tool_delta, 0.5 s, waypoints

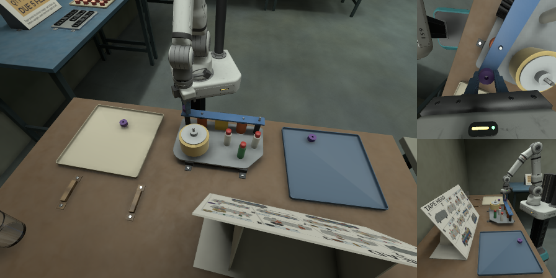R -80 591 609, 0 100 0, 40 0 -92, 31. Base. Camera 721, 1 79 61, 100 -2 0

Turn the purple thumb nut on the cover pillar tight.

R500500500500500629496 B500500500
